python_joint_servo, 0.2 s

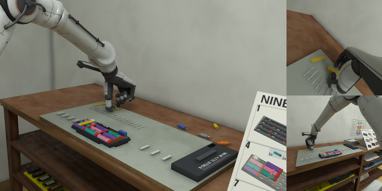R joints -12 32 87 -7 26 -6, 776 174 14, 2 0 -100, 98 21 2, 11, tips 24 44 154, 25 90 156, 9 62 105, -14 57 94, -30 55 84. Torso joints 372. Base. Camera -110 -701 437, 74 61 -28, 64 -76 5
arm.servo_j([-0.211, 0.561, 1.526, -0.123, 0.451, -0.106])
arm.gripper.move(0.011)
arm.move_thumb(0.024, 0.044, 0.154)
arm.move_index(0.025, 0.090, 0.156)
arm.move_middle(0.009, 0.062, 0.105)
arm.move_ring(-0.014, 0.057, 0.094)
arm.move_little(-0.030, 0.055, 0.084)
torso.move(0.372)
base.move(0.000, 0.000, 0.000)

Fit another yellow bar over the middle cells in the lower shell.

arm.servo_j([-0.212, 0.564, 1.527, -0.125, 0.451, -0.104])
arm.gripper.move(0.007)
arm.move_thumb(0.024, 0.048, 0.154)
arm.move_index(0.025, 0.086, 0.156)
